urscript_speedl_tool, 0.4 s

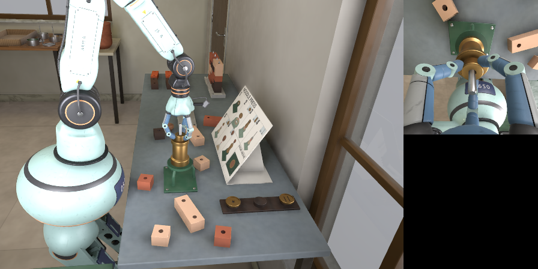R -56 533 958, 0 100 -1, -34 -1 -94, 31, tips 0 -22 144, 24 7 145, -16 16 144. Base. Camera 728, 2 48 87, 100 -4 0

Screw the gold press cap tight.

speedl(in_tool([-0.004, 0.002, 0.003, 0.00, 0.00, 0.04]), a=5)
rq_move(227)
set_thumb([0.000, 0.000, 0.000])
set_index([-0.003, 0.010, 0.001])
set_middle([-0.003, -0.007, -0.003])
set_base([0.000, 0.000, 0.000])
